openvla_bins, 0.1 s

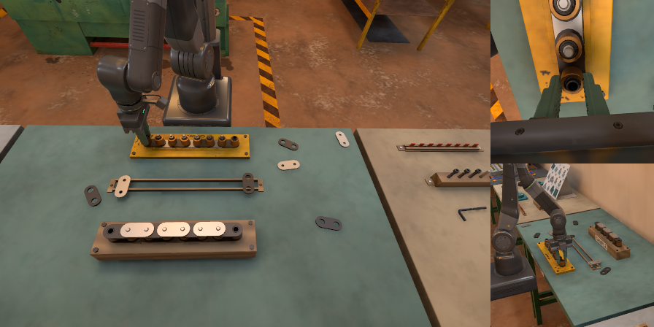R -315 -83 764, -5 59 80, 3 80 -59, 25. Base. Camera 626, 5 -60 -80

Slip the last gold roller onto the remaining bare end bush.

128 128 128 128 128 128 91 128 128 128
